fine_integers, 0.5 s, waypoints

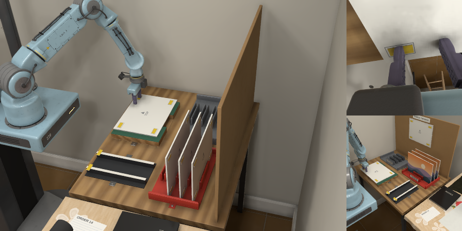R 367 423 46, 1 1 -100, 0 -100 -1, 44. Base. Camera 1095 -1105 1181, -28 75 -60, 95 32 -4
36724,42305,4606,-31333,19,-135,4422,0,0,0

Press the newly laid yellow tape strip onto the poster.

36724,42310,6025,-31350,15,-117,4422,-7,14,-1
